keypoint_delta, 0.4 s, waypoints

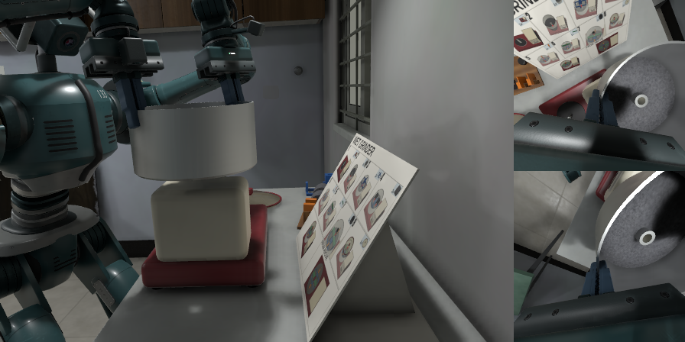R -188 39 619, 18 97 -16, 71 -1 71, 3. L -39 43 771, 19 96 -18, -70 1 -71, 3. Base. Camera 379, -1 20 98, 100 5 0

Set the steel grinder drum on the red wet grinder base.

R506497650505499501498499495 L500497655501500502494500496 B500500500
